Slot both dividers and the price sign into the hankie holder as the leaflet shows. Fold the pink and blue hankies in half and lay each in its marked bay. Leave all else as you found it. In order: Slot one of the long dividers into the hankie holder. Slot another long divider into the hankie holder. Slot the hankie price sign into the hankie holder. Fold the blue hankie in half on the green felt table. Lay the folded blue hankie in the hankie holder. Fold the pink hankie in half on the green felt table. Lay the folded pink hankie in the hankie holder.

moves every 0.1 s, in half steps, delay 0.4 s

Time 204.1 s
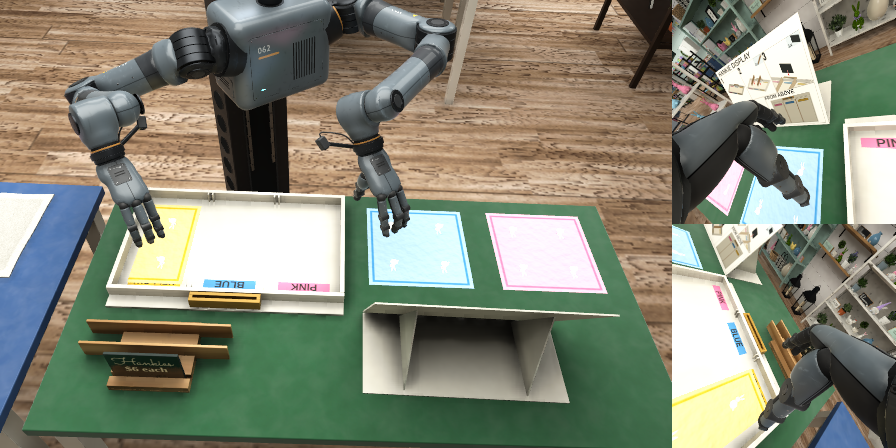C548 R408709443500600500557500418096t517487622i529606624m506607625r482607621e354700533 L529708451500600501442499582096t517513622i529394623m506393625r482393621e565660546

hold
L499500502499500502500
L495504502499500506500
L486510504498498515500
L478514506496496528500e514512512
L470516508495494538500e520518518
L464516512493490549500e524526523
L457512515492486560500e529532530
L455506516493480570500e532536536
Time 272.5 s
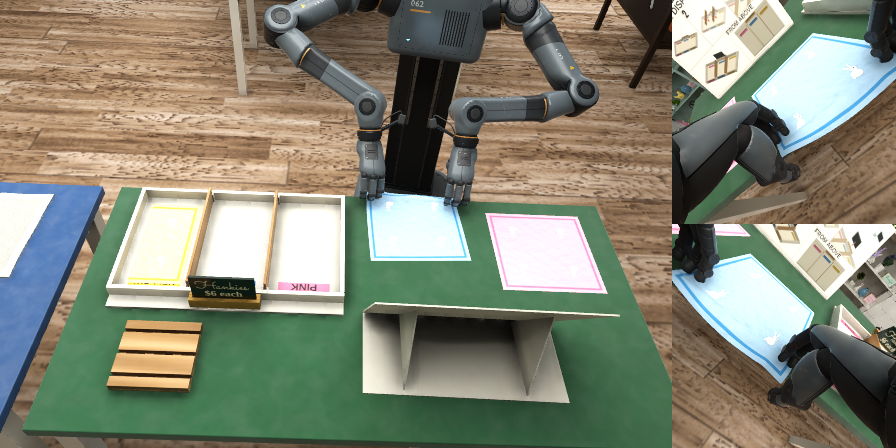C548 R535752516499600509507509401044t517516624i526576625m506577624r485577621e469682597 L587751512501600508510492599046t517484624i527419625m506423625r485423621e675707565

hold
Li500504500
Li500504500
hold
hold
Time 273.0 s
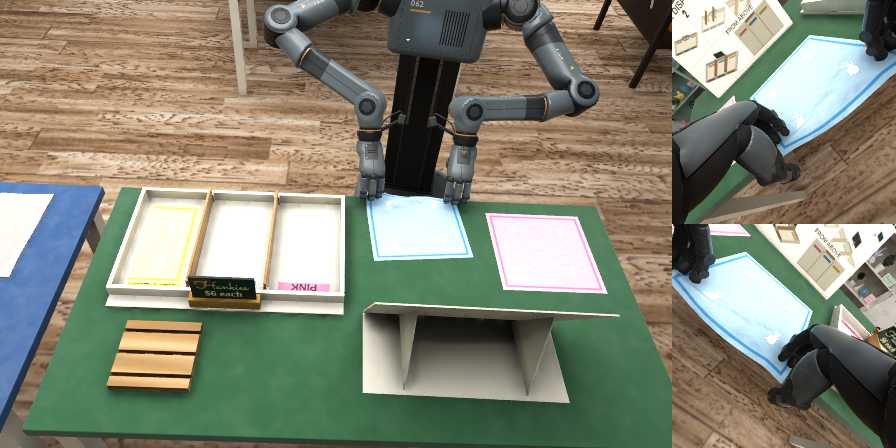C548 R535752516499600509507509401044t517516624i526577625m506577624r485577621e469682597 L587751513501600508510491599045t517484624i526421625m506423625r485423621e675708565

hold
hold
hold
Li500501500
Ri500503500 L499492493
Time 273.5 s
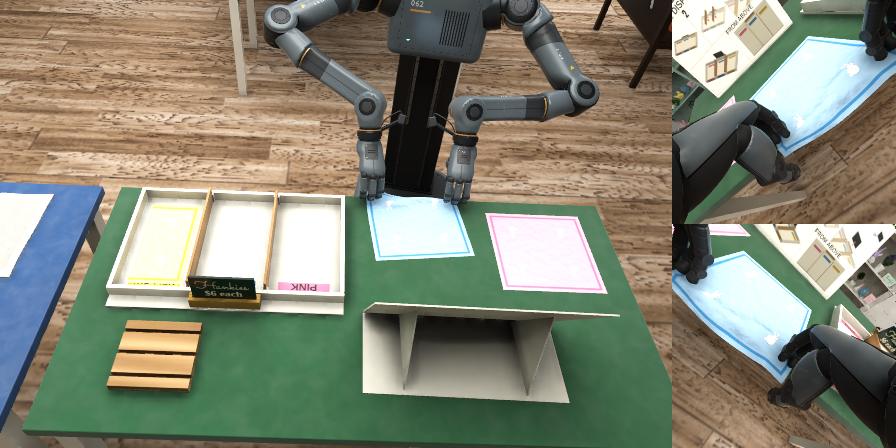C548 R535752516499600509507509401044t517516624i526577625m506577624r485577621e469682597 L587751513501600509510491599044t517484624i526424625m506423625r485423621e675708565

L499478481
L497474457i500499500
Ri500503501 L495486426
L495498406
L495502399i500499500
L495502399e460482469
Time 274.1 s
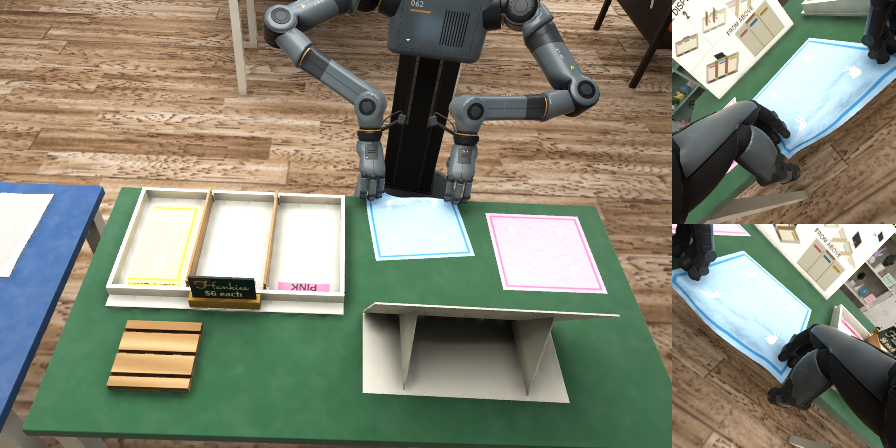C548 R535752516499600509507509401044t517516624i526577624m506577624r485577621e469682597 L587750512502600509510491599043t517484624i526425625m506423625r485423621e675707564

L495500401499500502500
L495510419
L497524448
Ri500504500 L498526474
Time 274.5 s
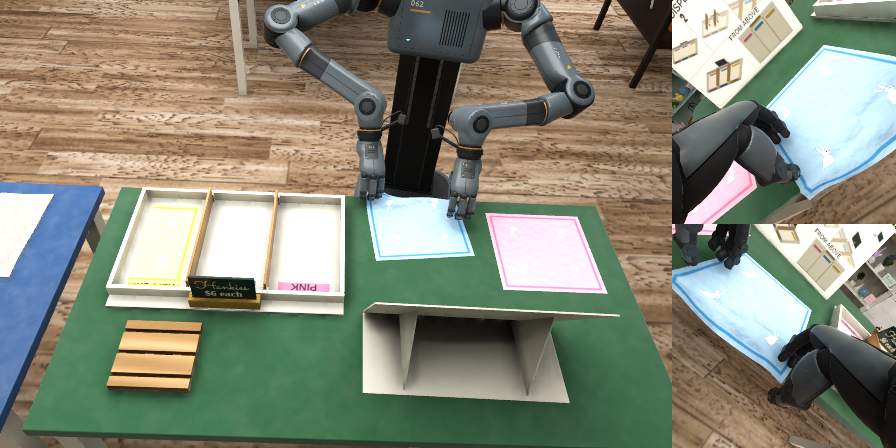C548 R535752516499600509507509401044t517516624i526576625m506577624r485577621e469682597 L587748494502600510510490599044t517484624i526424625m506423625r485423621e668705558

L501516489
hold
hold
Li500498500
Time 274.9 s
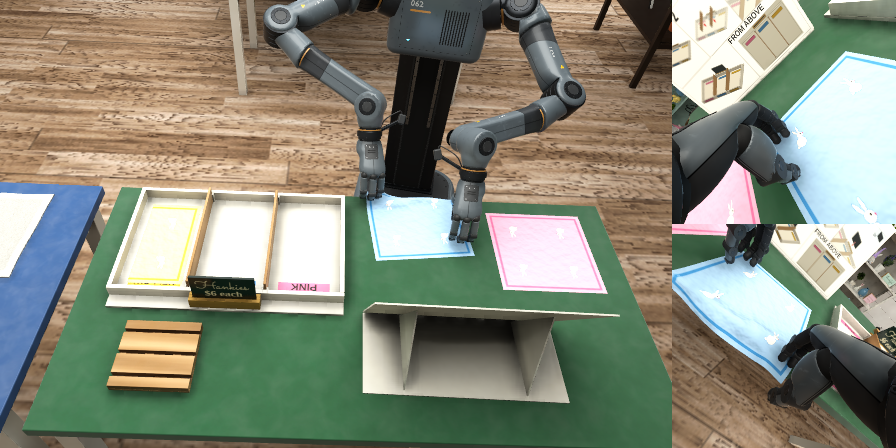C548 R535752516499600509507509401044t517516624i526576625m506577624r485577621e469682597 L586750477501599510510490599044t517484624i526423625m506423625r485423621e659702553

Li500497500m500499500
hold
hold
L500506500i500497501
hold
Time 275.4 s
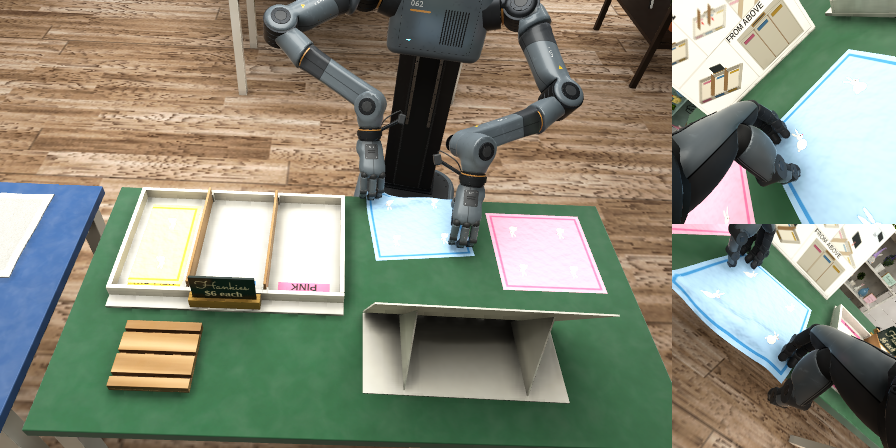C548 R535752516499600509507509401044t517516624i526577625m506577624r485577621e469682597 L586751476501600509510491599044t517484624i526424624m506423624r485423621e659703553

hold
Li500496500
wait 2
L499506497i500496501
L496506491503502499500i500496501
L493506484503506499500i500495501
Ri500502501 L488506480503510499500
L484506480502512501500
L482506479500514500500i501494500
L486506481500512500500
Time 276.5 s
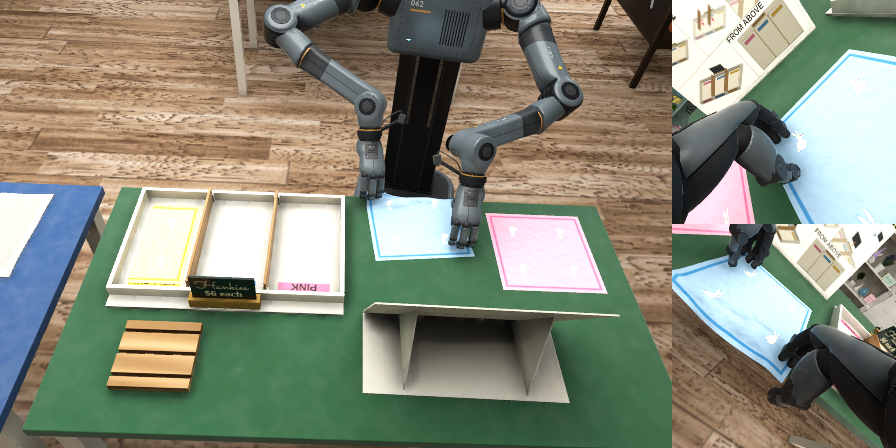C548 R535752516499600509507509401045t517516624i526577625m506577624r485577621e469682597 L585751475501600509511491599044t517484624i526425625m506423624r485423621e658703553

Ri500503500 L491506488
hold
hold
L501486510
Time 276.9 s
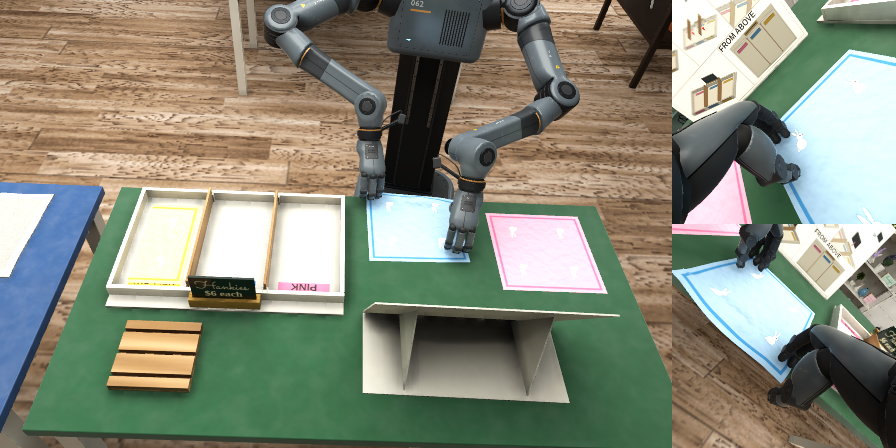C548 R535752516499600509507509401044t517516624i526577625m506577624r485577621e469682597 L583751471502600509519491598044t517484624i526424625m506423625r485423621e654701551

Ri500503500 L503474527498500499500
L509480558493498501500i500501500
L512496585490496501500i500504500
L514502597490494501500
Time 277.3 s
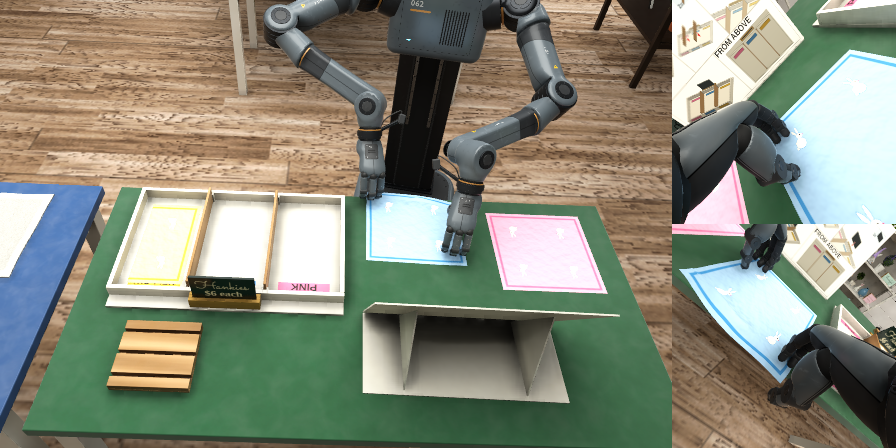C548 R535752516499600509507509401044t517516624i526577625m506577624r485577621e469682597 L581751469502600509521491597045t517484624i526422625m506423625r485423621e653701551

L514504595490494501500
L510514572492496502500i500501500e542514532
L505522544
L501518519500500500500
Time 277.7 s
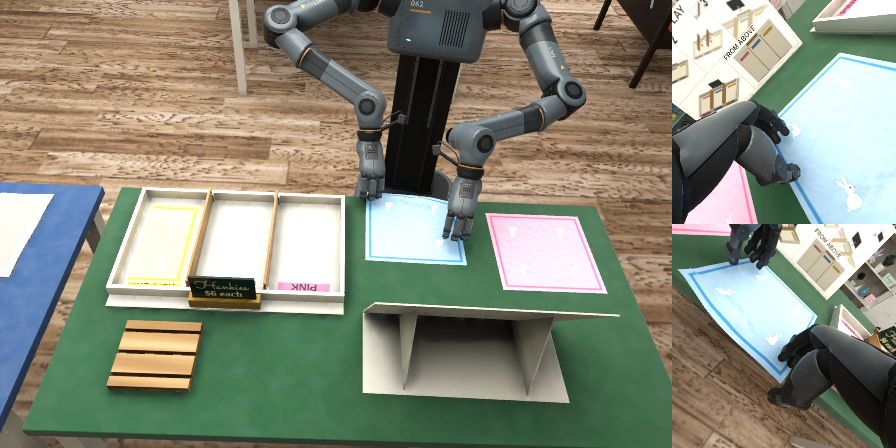C548 R535752516499600509507509401044t517516624i526577625m506577624r485577621e469682597 L583748481501600504520496598046t517484624i527420625m506423625r485423621e662703555

hold
L500502500
hold
hold
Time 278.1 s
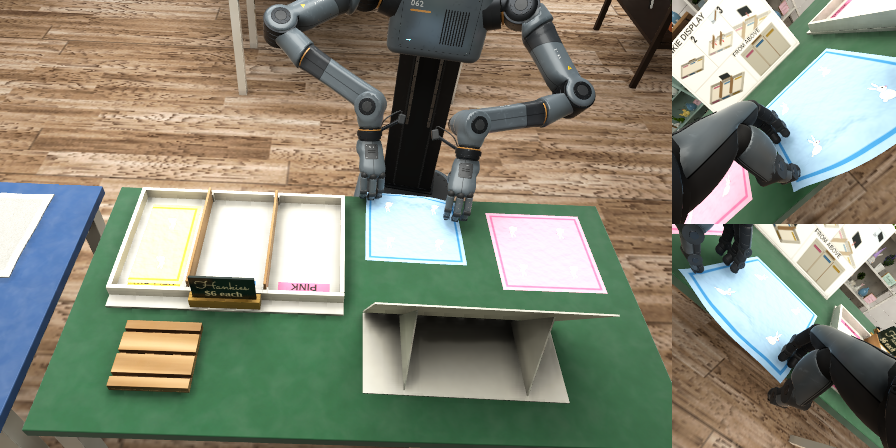C548 R535752516499600509507509401044t517516624i526577625m506577624r485577621e469681597 L585750496500600498517502599045t517484624i526423625m506423625r485423621e671707562

Ri500504500 L500506500
L500512500
L500512500
L501510498
hold
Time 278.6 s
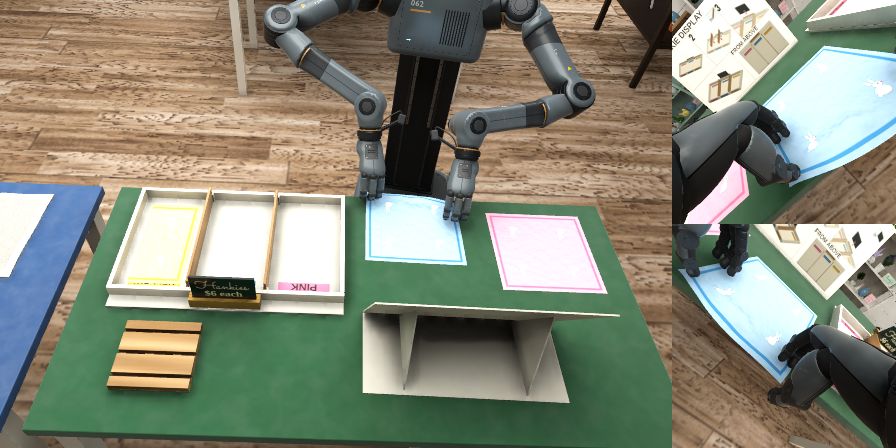C548 R535752516499600509507509401044t517516624i526577625m506577624r485577621e469681597 L585751497500600498517502599045t517484624i526423625m506423625r485423621e671707562

L500508500t500499500
hold
Ri500502501 L500506500t500498499
hold
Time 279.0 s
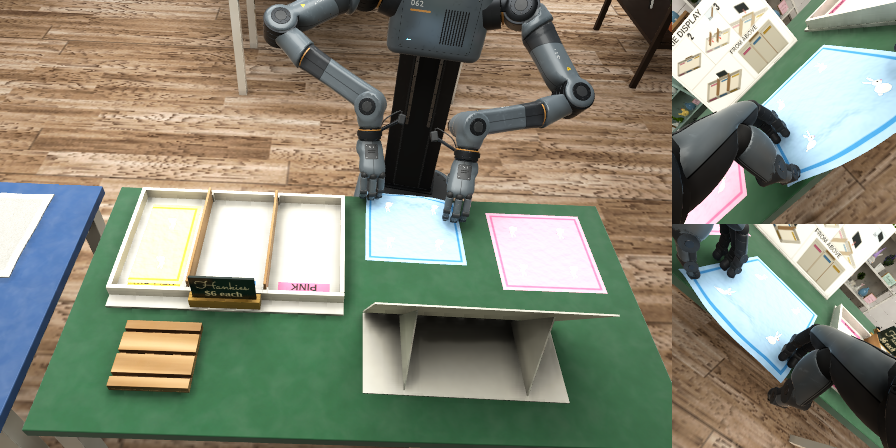C548 R535752516499600509507509401045t517516624i526578624m506577624r485577621e469681597 L585752497500600498517502598045t517485624i526423625m506423625r485423621e671708563

hold
Lt501498500
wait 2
L501508498503500499500
L501508498505500498500
hold
Lt500500501
Lt500501500
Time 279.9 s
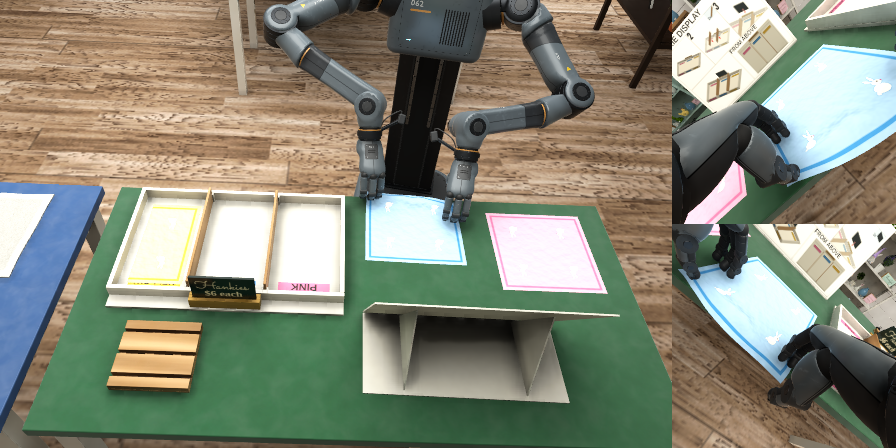C548 R535752516499600509507509401044t517516624i526577625m506577624r485577621e469681597 L585752497500600498517502598044t516484623i526423625m506423625r485423621e671708563

Ri500502500
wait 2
L502508501500500500500
Ri500502500 L502508501498500499500
L502510501498500499500
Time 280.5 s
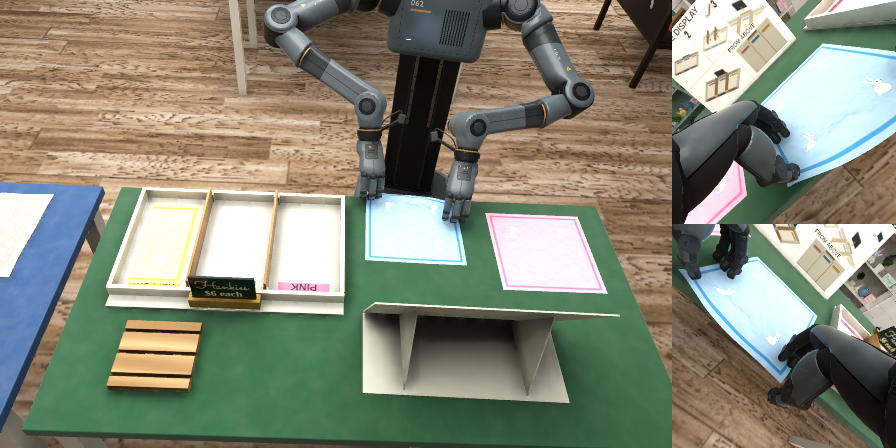C548 R535752516499600509507509401044t517516624i526577625m506577624r485577621e469681597 L585752496500600500517500598044t517483623i526423625m506423625r485423621e671708562

hold
hold
Ri500502500 Lt500500501
hold
hold
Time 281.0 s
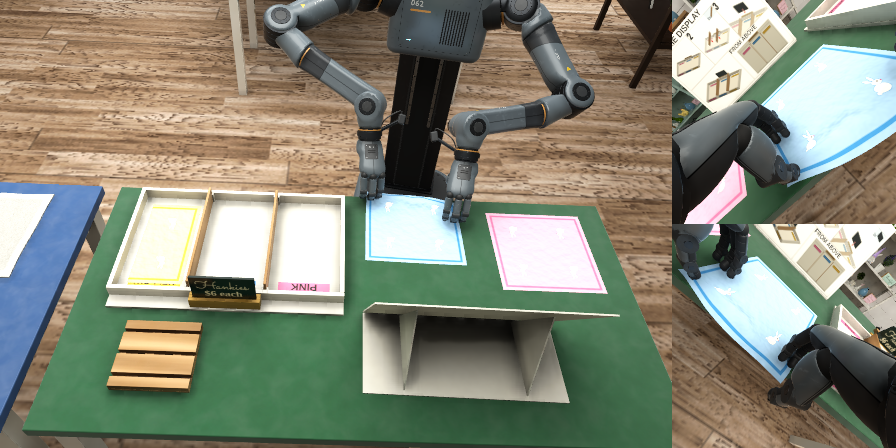C548 R535752516499600509507509401044t517516624i526577625m506577624r485577621e469681597 L585752497500600498517502598044t517484623i526423625m506423625r485423621e671708563

L501510498t499507500i501495500m500495500r499494500
Lt499515500i501489500m500489500r499489500
Lt499522499i501485500m500485500r499486500
Lt500522499
Lt500518498
hold
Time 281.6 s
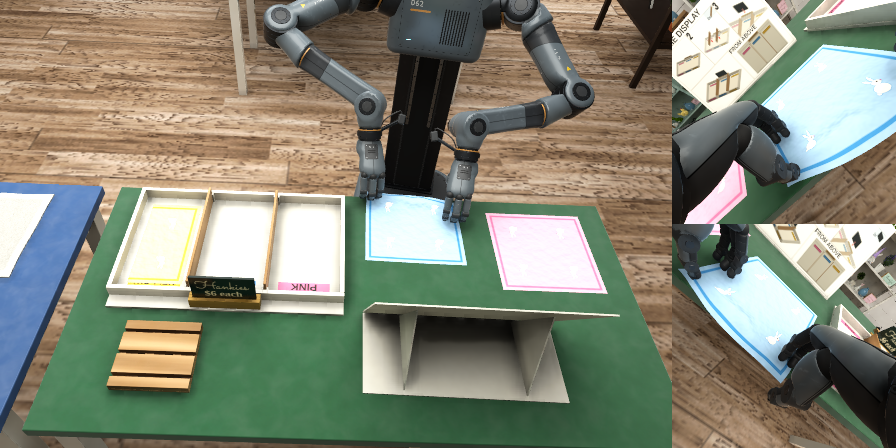C548 R535752516499600509507509401045t517516624i526577624m506577624r485577621e469681597 L585752497500600499517501598044t517483624i526423625m506422625r485422621e671708563

L501508498t500502500m500500501r500501500
L501510498t501488502i500504500m500503500r501506500
L501510498t501478503i499508501m500505500
Lt501472502i499512501m500506500
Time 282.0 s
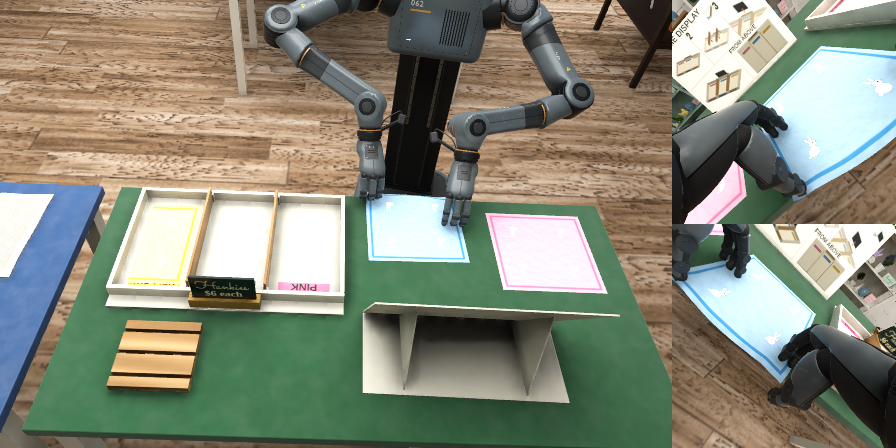C548 R535752516499600509507509401044t517516624i526577624m506577624r485577621e469682597 L585752496500600498517502598078t516504623i528408625m506409624r483408621e671708563

Ri500501501 Lt501475501i499510500
L502512497500500500500t501483500i500505500r500502500
Lt501490500r500504500
Lt501492500m500502500r500505500
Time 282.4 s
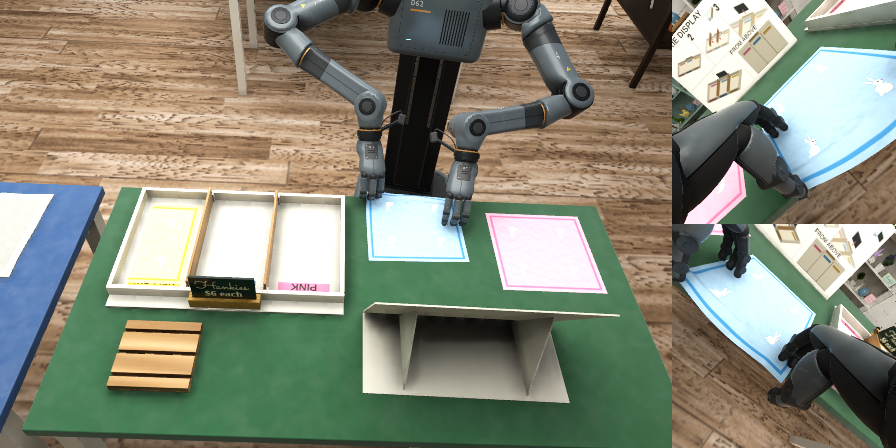C548 R535752516499600509507509401045t517516624i526578624m506577624r485577621e469681597 L585752496500600498517502598079t517505623i528409625m506411624r484412621e671708563

Ri500500499 Lt501495500i500499499m500501500
L502514497m500501500r500503500
Lt501496500r500502500
Lt501496500i500499500r500502500
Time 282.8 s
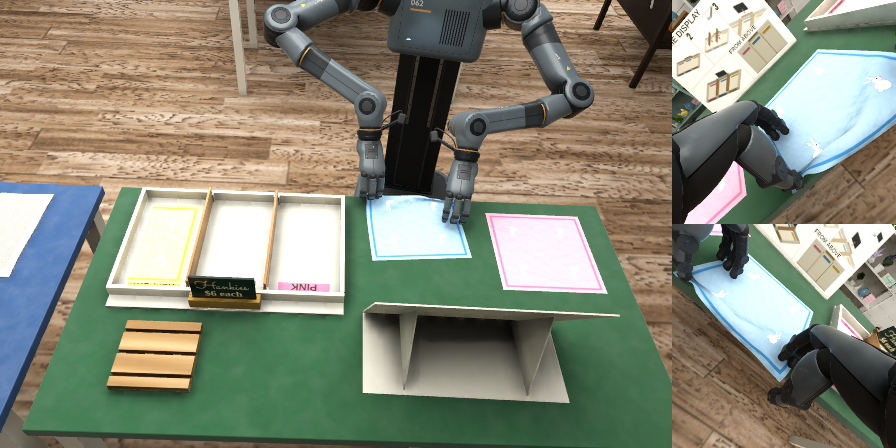C548 R535752516499600509507509401045t517516624i526578625m506577624r485577621e469681597 L585752497500600498517502598063t516496624i527417625m506416624r484415621e671708563

Ri500500501 Lt501503499i501491500m500490500r499487500
Li501490500r499487500
Lt501504500i501490500m500491500
Li500496500m500495500
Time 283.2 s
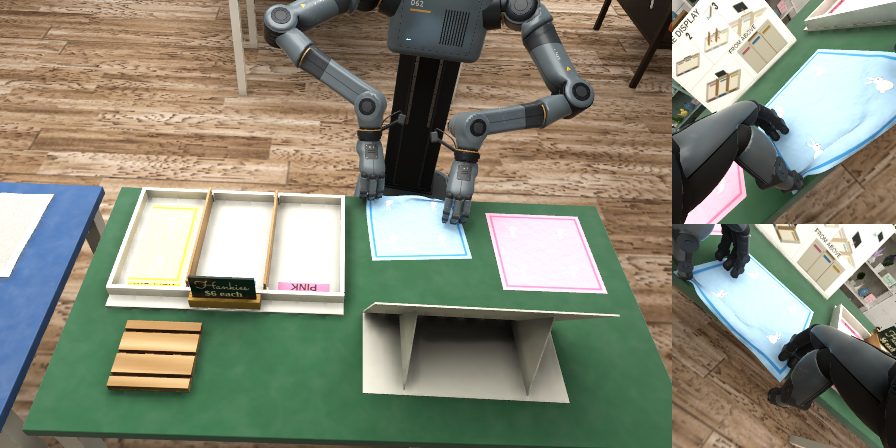C548 R535752516499600509507509401045t517516624i526577624m506577624r485577621e469682597 L585752496500600499518501598063t516496624i527417625m506417624r484419621e671708562

Li500501500m500496500
L501512503t501503500i500502500m500499500
Lm500501500
Ri500501500 Lt501504500
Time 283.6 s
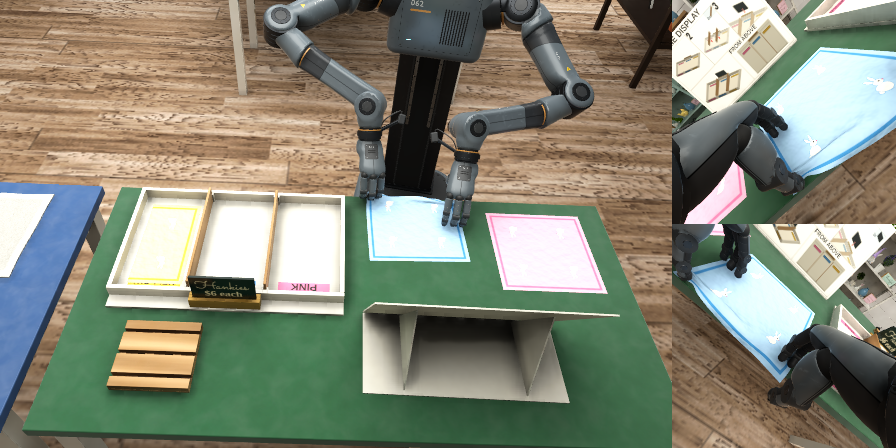C548 R535752516499600509507509401044t517516624i526577625m506577624r485577621e469681597 L585752496500600498517502598074t517498623i528407625m506408624r483408621e671708562

R500502500 L501510503t500499500i500503500m500503500r500502500
R501488503497500501500 L500494500t500492500i499508500m500508500r501508500
R504474505491500500500 L501480494500498500500t500489500i499512500m500512500r501511500
R510478503480500498500 L503478483500498500500t500489500i499512500m500512500r501511500
R516492504471500498500 L502486476502498501500t500494500i500504500m500502500r500505500
